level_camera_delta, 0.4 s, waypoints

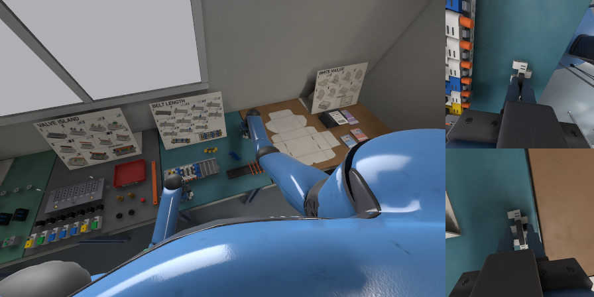R 153 819 642, -6 97 24, 97 0 25, 27. L -201 824 204, 0 100 0, 38 0 -93, 9. Base. Camera 848, 0 85 53, 100 0 0

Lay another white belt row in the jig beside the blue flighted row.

R500500500500500500473 L500500500500500500491 B500500500
